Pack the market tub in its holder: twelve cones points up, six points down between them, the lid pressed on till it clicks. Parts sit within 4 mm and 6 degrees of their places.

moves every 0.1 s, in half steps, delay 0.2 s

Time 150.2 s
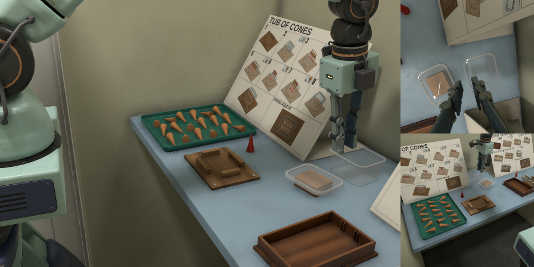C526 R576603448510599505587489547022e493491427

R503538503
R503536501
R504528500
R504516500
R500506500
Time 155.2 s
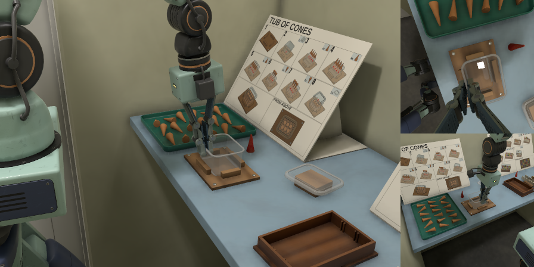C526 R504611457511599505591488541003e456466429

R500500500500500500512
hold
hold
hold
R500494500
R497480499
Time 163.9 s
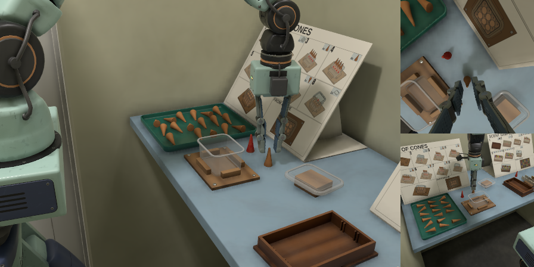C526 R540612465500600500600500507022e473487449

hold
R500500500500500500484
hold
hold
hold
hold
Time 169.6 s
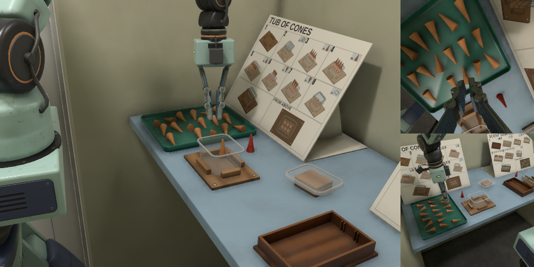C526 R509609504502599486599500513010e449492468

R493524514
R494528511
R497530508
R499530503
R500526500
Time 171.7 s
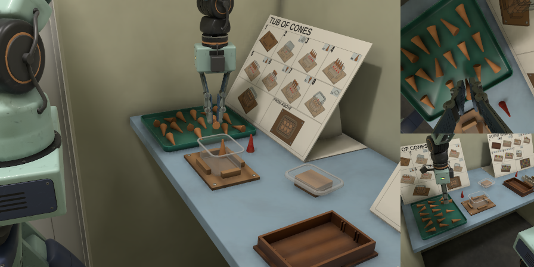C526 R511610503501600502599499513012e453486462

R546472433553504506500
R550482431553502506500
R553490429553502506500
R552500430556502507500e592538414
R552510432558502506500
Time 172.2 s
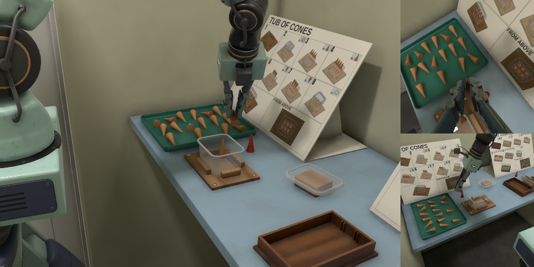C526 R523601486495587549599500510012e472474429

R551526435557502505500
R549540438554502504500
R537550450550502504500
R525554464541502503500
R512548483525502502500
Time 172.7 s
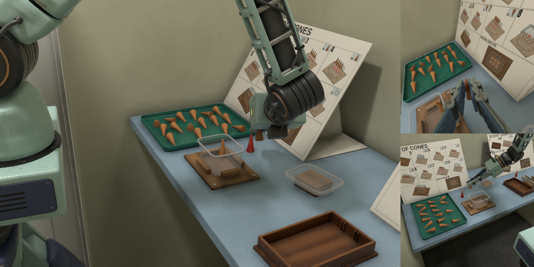C526 R537605468492551586600500509012e498492406

R504538494
R500524500502500499500
R500514500
hold
hold
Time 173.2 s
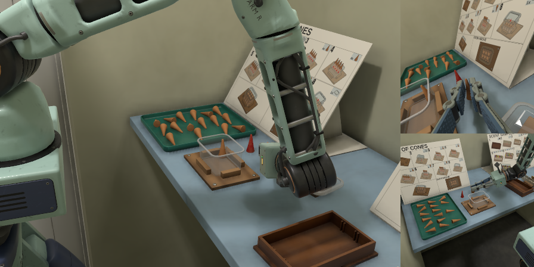C526 R540616463492532594600500508012e510512396

R500500500498500501510
hold
hold
hold
hold
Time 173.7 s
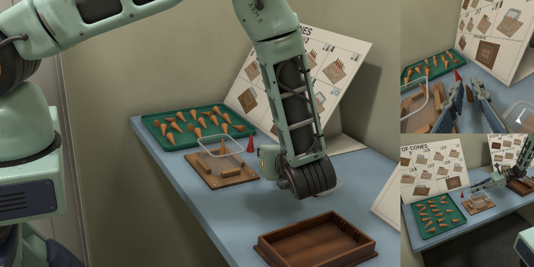C526 R540617463492532594600500508022e510513396

R499498498491502500500
R499496498481502498500
R498494501470500496500
R500494500459498497500
R500492500453498497500
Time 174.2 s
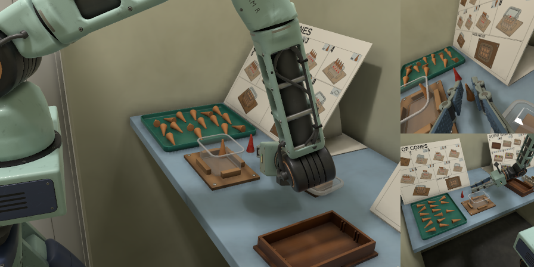C526 R540617462493539592600500507022e508508398

R498490501451500498500
R501492502450500496500
R501492502449500495500
R502492504450500496500
R500492504450500496500
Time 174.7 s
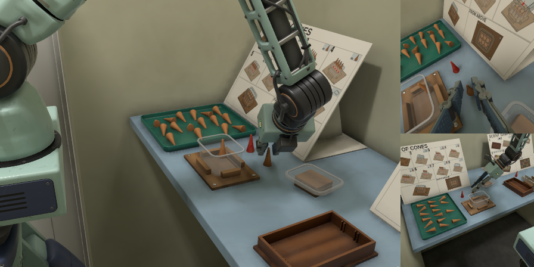C526 R540615463494570571600501508022e495489414

R500496504450500496500
R502496504450500496500
R502498504453500497500
R500498504454500497500e452524592
R500500504463500497500
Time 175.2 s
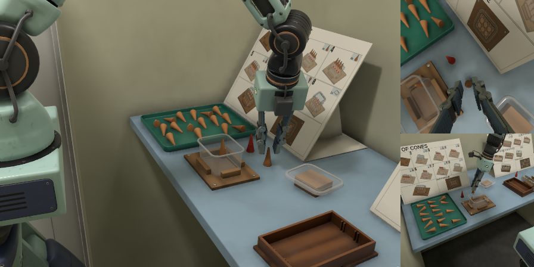C526 R540613464498596529600500508022e480483436

R499500503473500499500
R499502498485500500500
R500502500
hold
hold
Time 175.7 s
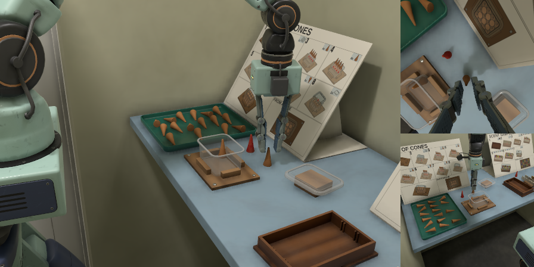C526 R540612465500600500600500507022e471488452

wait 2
R496502502500500500485
R494502501
R496500502
R500496500
R500486500
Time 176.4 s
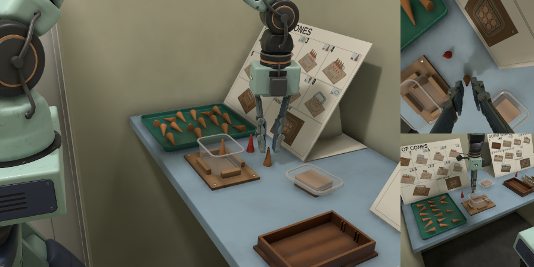C526 R540612465500600500600500507014e471488452

R496470500500498500500
R487452500500490496497
R475440498501482493500
R455436498501478493500
R439442497500476491500
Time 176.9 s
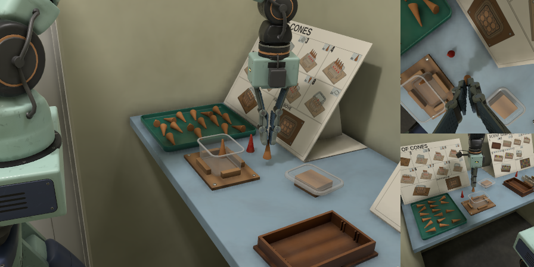C526 R538606465501600500599499511005e467484450

R424456497502474490500
R421472496503476492500
R428488496502478495500
R442502498500482496500
R462512500501488497500
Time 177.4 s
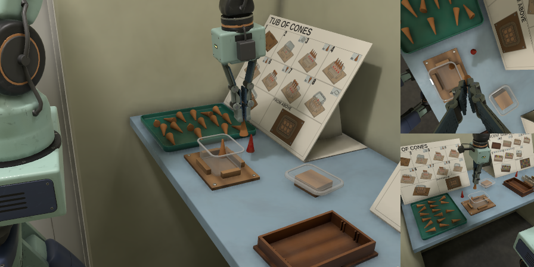C526 R522592464510599504594489532004e450468438

R478514499499494498500
R490510498500498500500
hold
hold
hold
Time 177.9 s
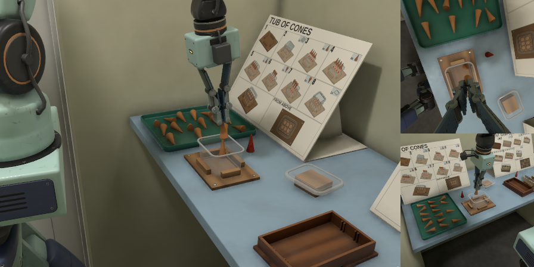C526 R512594463513599505590486541004e444464433

R501512502
R503526501
R505540502
R506546504
R505546502
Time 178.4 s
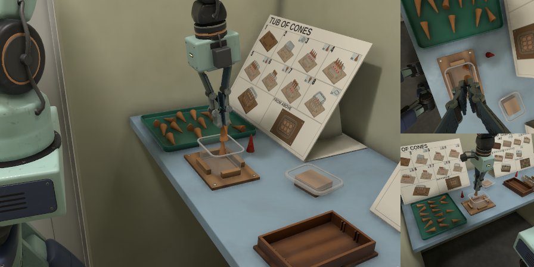C526 R513597463513599506590486541004e446466435

R505540502
R503528501
R503516501
hold
R502502499
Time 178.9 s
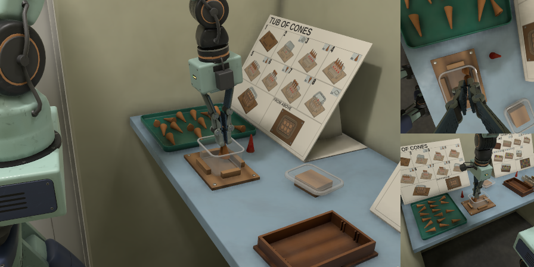C526 R514608464512599506590486541004e453470441

hold
hold
R498500501500500500504
hold
hold
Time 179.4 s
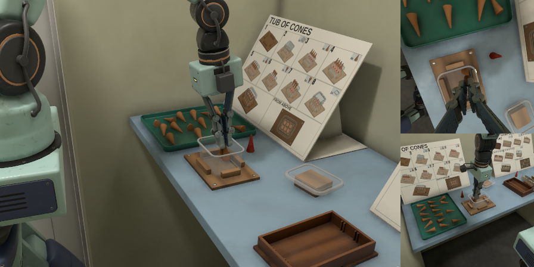C526 R514609464513599506590486541004e453471441

hold
R500498500
R500486500
R499472503
R493462519498504501500
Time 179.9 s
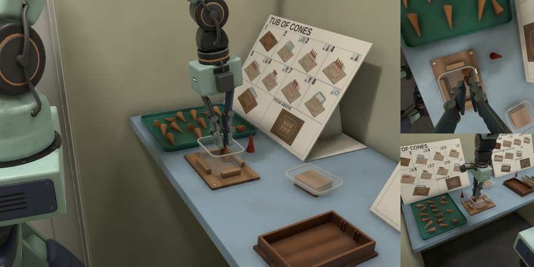C526 R514609464512599506590486541010e453471441

R483464541496508502500
R475478566493512503500
R469494580491516504500e460528562
R467504586491518504500e464536569
R465508586491518504500e472540563
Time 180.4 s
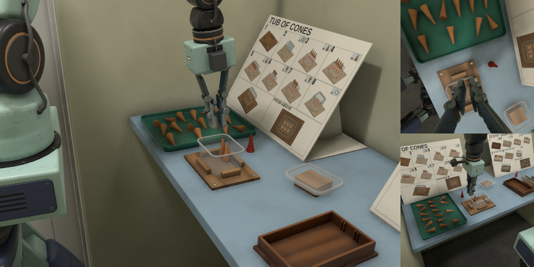C526 R510601475511599501593489535010e446470443

R467512586491518504500
R467514586492516506500
R468514583494516505500
R470516578494516505500
R474516567495514504500
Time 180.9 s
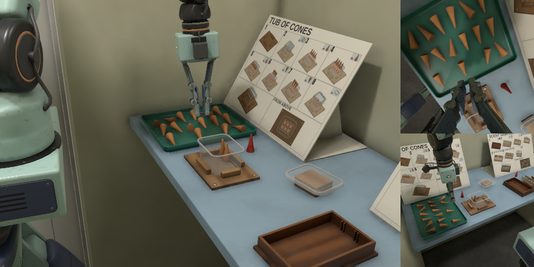C526 R500604498506599491598495520010e438481461

R479518556497512503500
R486518537499508503500
R492516521499504503500
R496510511
hold
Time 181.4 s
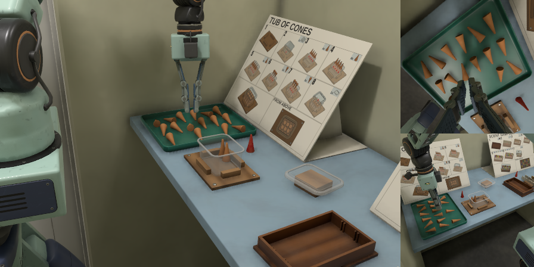C526 R494608513502599486600499509010e437493471

hold
hold
R498508505500500500509
R496516511
R496524515
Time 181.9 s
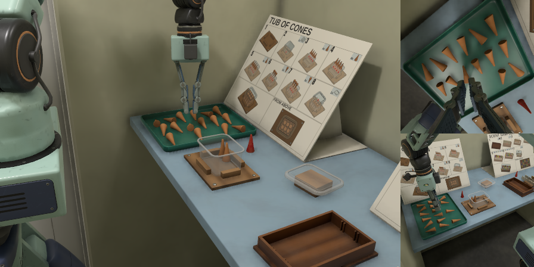C526 R494609514502599486600500509010e437494472

R497528512
R499532507
R499530503
R500526500
R500520500
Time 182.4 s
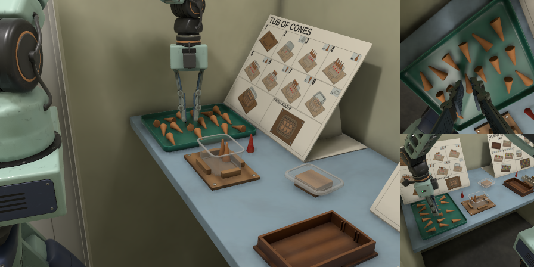C526 R493617517502599485600500509019e438499475

R500512500
hold
hold
R500500500502500499491
hold
hold
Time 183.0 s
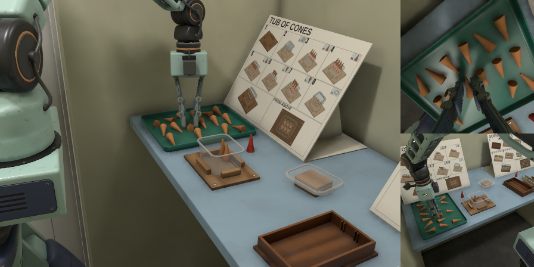C526 R493620516501599486600500509019e438501477

hold
R500498500
R501484497500500500496
R506470493504500500500
R523462474519500502500
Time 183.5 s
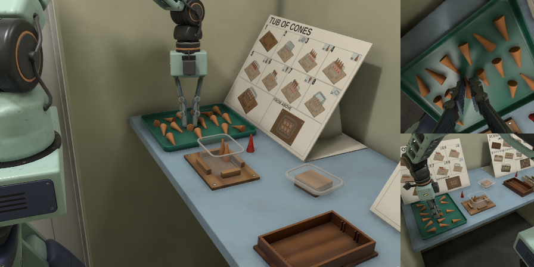C526 R493620516502599486600499509013e438500476

R540462453532500503500
R554460436544500504500
R556460430546500505500
R558462430546500505500
R560466429546500505500e583454387
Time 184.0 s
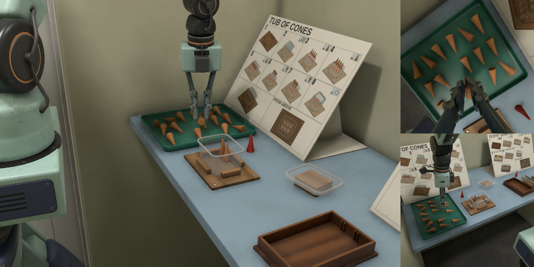C526 R502610506499599513600499509013e446484462

R562470428548500504500e582474395
R561474431548500504500
R562480428548500504500
R563488427548500504500
R568498427550500504500
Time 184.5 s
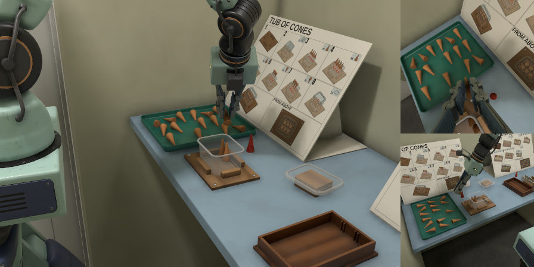C526 R519601487495584554600500508013e467473433

R567510430550500504500
R559530436547500503500
R549548444546500503500
R536558459539500504500
R522560472531500501500
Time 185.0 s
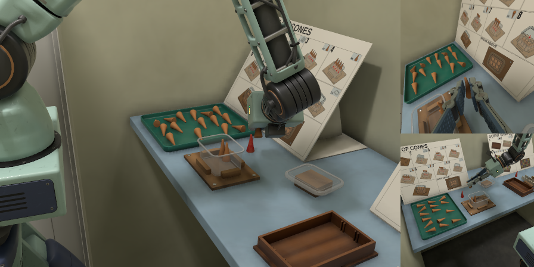C526 R536604468493552585600500508013e494488414

R509550487518502501500
R503534497
R500522500500500500500
R498512501
R500506500
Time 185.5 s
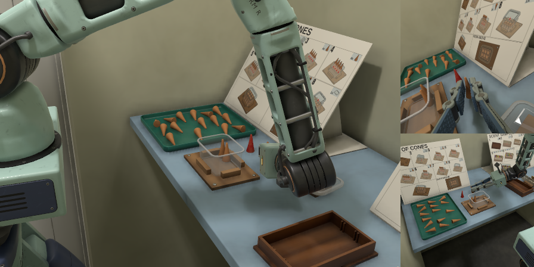C526 R540617462493533594600500508013e510512403

R500502500
hold
hold
R500502500498500501510
R500502500498500501509
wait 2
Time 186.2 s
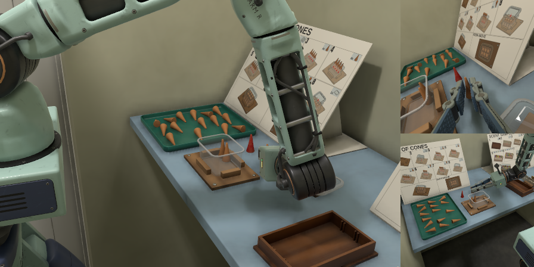C526 R540618463492534594600500508013e510513403

R500498500495500498500
R499496498486500498500
R499494498475500498500
R500492500463500497500e460432556
R501490502454500497500
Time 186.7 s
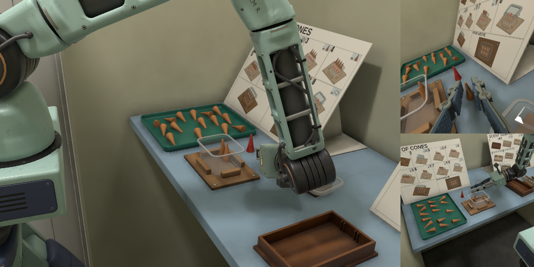C526 R540618462493538592600500508022e509510404

R499488503452500496500
R498490501450500496500
R501492502450500496500
R502492504450500496500
R499492503451500498500
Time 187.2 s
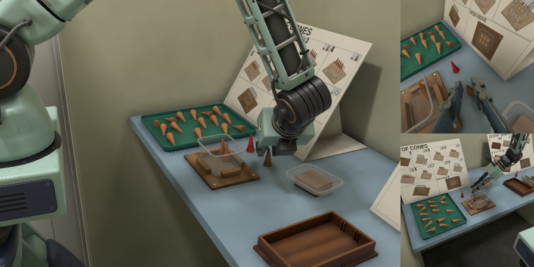C526 R540615463495571570600500508022e495491420

R500492504453500497500
R501494506452500496500
R501496506452500496500
R501496506454500497500
R500498504460500499500
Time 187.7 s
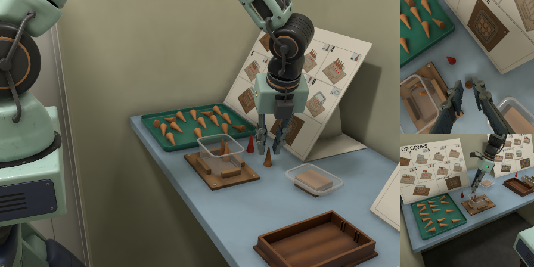C526 R540613464497595532600500508022e479484439

R501500502469500499500
R500500500479500498500
hold
hold
hold
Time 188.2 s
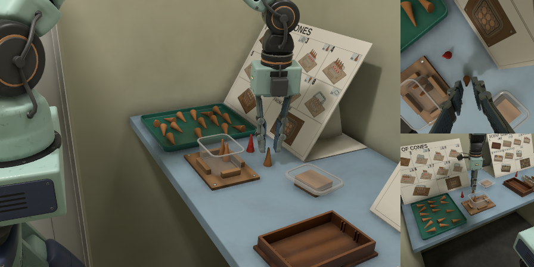C526 R540612465500600500600500507022e469489455

hold
R498502501500500500485
hold
hold
R499498498
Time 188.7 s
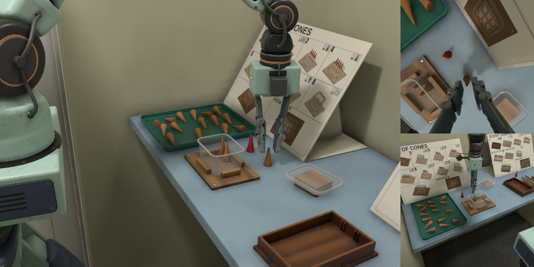C526 R540612465500600500600500507018e469490456

R499486498500498500497e492496502
R497470499500496500500
R488454499501490497500
R478442495501484493500
R459436492500478491500
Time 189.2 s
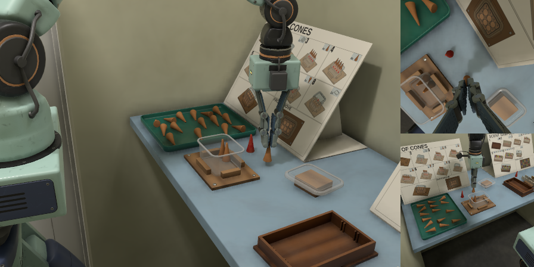C526 R540609465500600500600500509004e467488456

R442440489500476491500
R431454483503474492500
R425470481503476492500
R435488483501480493500
R444502488500482496500
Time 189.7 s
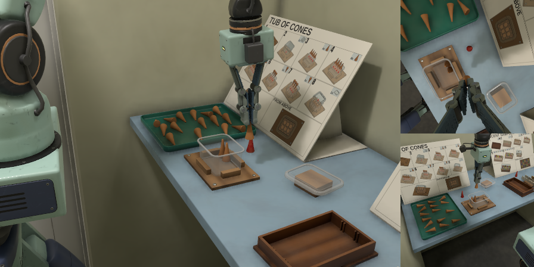C526 R526593461509600503595490530004e452472444

R464512492501488497500
R480514496500494500500
R490510498
hold
R499500498500500500500
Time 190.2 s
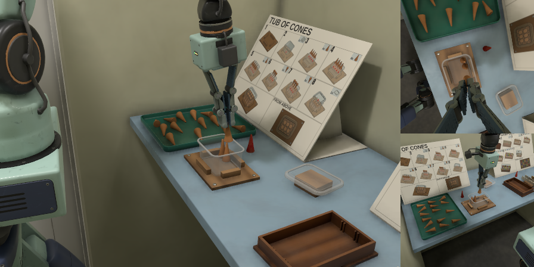C526 R515594459513599505590486541004e444465435

hold
R500500500
R501502502
R502512504
R503524503
R505538502
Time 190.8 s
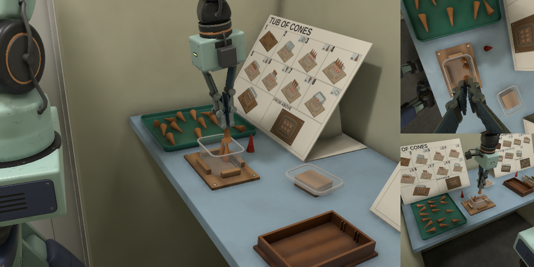C526 R515595459513599505590486541004e444465435

R508546503
R508548503
R505540502
R503528501
R502516499
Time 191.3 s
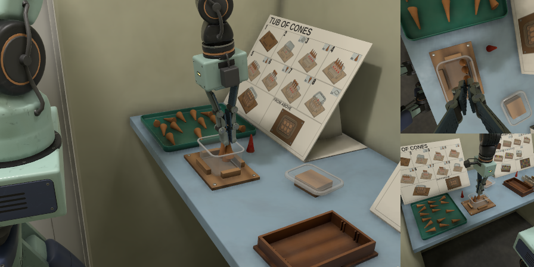C526 R516606460512599505590487541004e450470441

R501506502
R500502500
hold
hold
R500500500500498500504
hold
